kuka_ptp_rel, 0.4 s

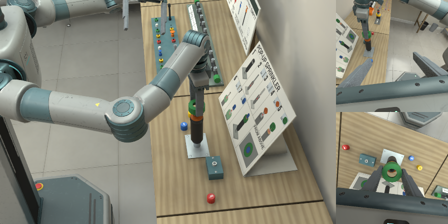R joints 93 31 -82 84 -89 100 -135, 684 -185 198, 0 0 -100, -14 99 0, 56. L joints 67 38 -33 108 -66 88 -5, 537 94 351, -11 -81 -58, -95 -9 31, 128. Torso joints 714. Camera 522 -1356 1258, 4 74 -67, 99 -10 -5

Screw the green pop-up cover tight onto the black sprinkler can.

R: PTP_REL {A1 -1.90, A2 0.18, A3 -0.65, A4 0.56, A5 -1.41, A6 -1.77, A7 0.16}
R: GRIP(50.3)
